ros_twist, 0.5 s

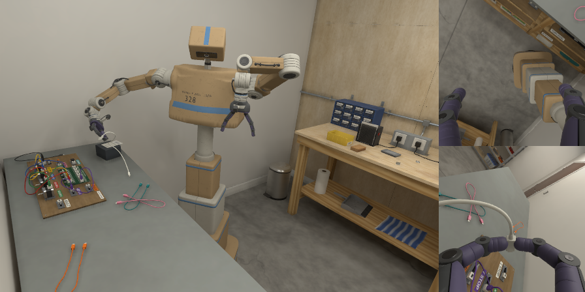R 394 -436 257, 63 73 -28, 58 -19 79, 6, tips 0 -13 130, 0 10 130. L 313 262 379, 0 0 -100, 0 -100 0, 126, tips 0 75 146, 0 -74 147. Base. Camera 1541 517 814, -89 -25 -38, -29 95 6

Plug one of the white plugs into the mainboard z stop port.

right_twist: {linear: {x: 0.060, y: -0.065, z: -0.091}, angular: {x: 0.57, y: 0.46, z: -0.85}}
right_gripper: {position: 0.000}
right_thumb: {thumb_x: 0.000, thumb_y: 0.000, thumb_z: 0.000}
right_index: {index_x: 0.000, index_y: 0.000, index_z: 0.000}
left_twist: {linear: {x: 0.000, y: 0.000, z: 0.000}, angular: {x: 0.00, y: 0.00, z: 0.00}}
left_gripper: {position: 0.126}
left_thumb: {thumb_x: 0.000, thumb_y: 0.000, thumb_z: 0.000}
left_index: {index_x: 0.000, index_y: 0.000, index_z: 0.000}
cmd_vel: {linear: {x: 0.000, y: 0.000}, angular: {z: 0.000}}
